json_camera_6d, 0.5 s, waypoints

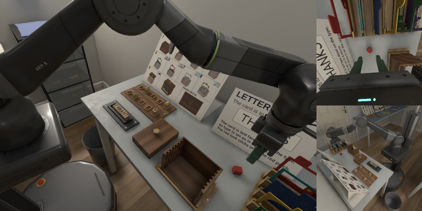R 277 137 444, -6 74 67, -74 41 -53, 41. Base. Camera 1286, 6 -75 -66
{"arm": {"position": [0.277, 0.137, 0.444], "rotation": [0.670, 0.525, -0.525, -0.740, 0.414, -0.530], "gripper": 0.041}, "base": [0.000, 0.000, 0.000]}

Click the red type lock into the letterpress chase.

{"arm": {"position": [0.270, 0.154, 0.470], "rotation": [0.388, 0.557, -0.734, -0.921, 0.212, -0.326], "gripper": 0.041}, "base": [0.000, 0.000, 0.000]}
